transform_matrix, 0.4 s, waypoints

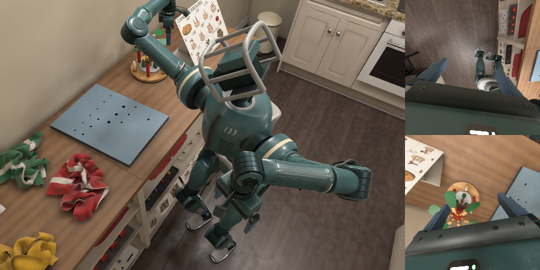R -79 -615 306, -1 -1 -100, 56 83 -1, 110. L 333 303 449, 0 0 -100, 0 -100 0, 110. Base. Camera 674 512 1232, -43 -46 -78, -79 61 8
right matrix: -0.826 0.564 -0.007 -0.079 0.564 0.826 -0.013 -0.615 -0.001 -0.015 -1.000 0.306; gripper: 0.110
left matrix: 1.000 0.001 0.000 0.333 0.001 -1.000 0.000 0.303 0.000 0.000 -1.000 0.449; gripper: 0.110
base: 0.000 0.000 0.000

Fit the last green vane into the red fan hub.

done
